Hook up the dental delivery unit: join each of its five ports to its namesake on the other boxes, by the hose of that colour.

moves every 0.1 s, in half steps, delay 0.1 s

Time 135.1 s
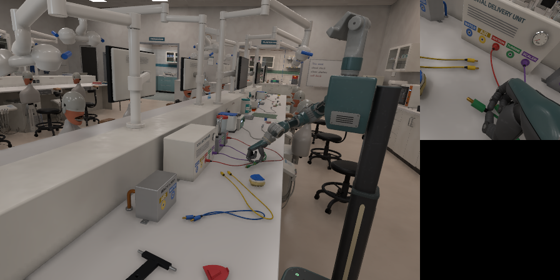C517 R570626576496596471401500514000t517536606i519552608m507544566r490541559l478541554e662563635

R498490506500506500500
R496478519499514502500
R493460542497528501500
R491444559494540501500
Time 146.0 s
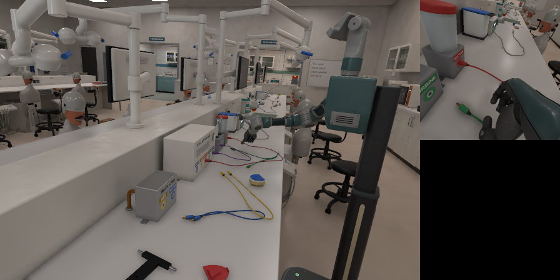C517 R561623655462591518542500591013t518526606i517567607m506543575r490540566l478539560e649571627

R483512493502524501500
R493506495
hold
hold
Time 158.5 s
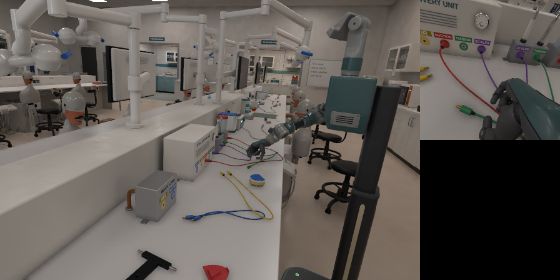C517 R571627592476592468419500559013t517527606i518567607m506544574r490540566l478539559e673565635

R481538468514500490500e452530482
R486540471513498492500
R491534482511498495500
R497526491505500496500
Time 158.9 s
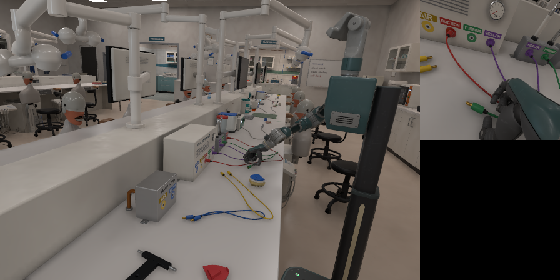C517 R568635588482595475419500558013t517527606i518567607m506544574r490540566l478539559e665570631

R498514496
R499506497
hold
hold
R501500496t500505500i500495500
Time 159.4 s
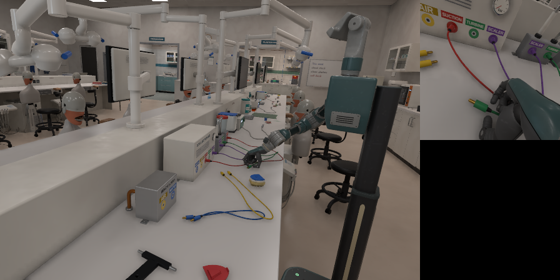C517 R568637588483595476419500559013t518527606i517567607m506544574r490540566l478539559e664571630

R501498496
hold
R502500497i501495500
R502502497t500501500i501495500
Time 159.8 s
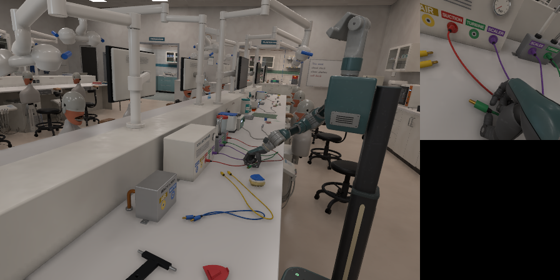C517 R568636587483595476419500559006t518532606i518563608m506544574r490540566l478539559e664571630

Rt500501500i501495500
Rt500502500i500495500
Rt500503500i500495500
Rt500503500i500495500
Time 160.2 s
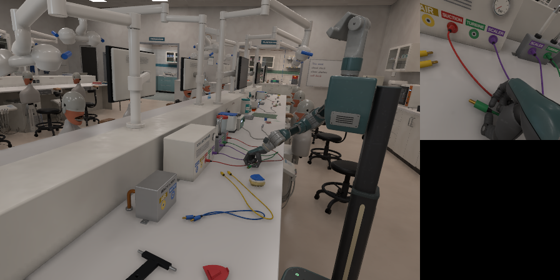C517 R568636587482595476419500559001t518534606i518558609m507544574r490540566l478539559e664571630

Rt500503500i501494499
Rt500503500i501494499
Rt500501500i501496499
R502496497t500501499i500497498
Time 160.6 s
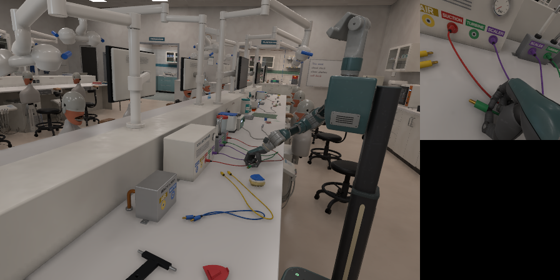C517 R568636587482595476419500559000t518536607i519555609m507544574r490540566l478539559e664571630

R502488497t501504497i501494496m500500497r500501498l501501498
R502472497t501506497i501493496r500500497
R499456497m500500497r500500497l501501497
R499454497i501494497m500500497r500500497
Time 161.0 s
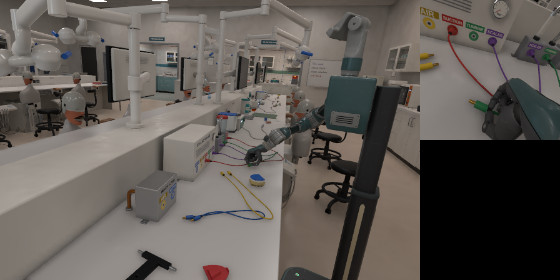C517 R568631587483595476419500559000t518536606i519554608m507544571r490540563l479540557e664570631

R499464497t500506497m500500497r500500497l500500498
R501480498i501494497m500500497r500500497l500500498
Rm500500497r500500497l500500498
hold
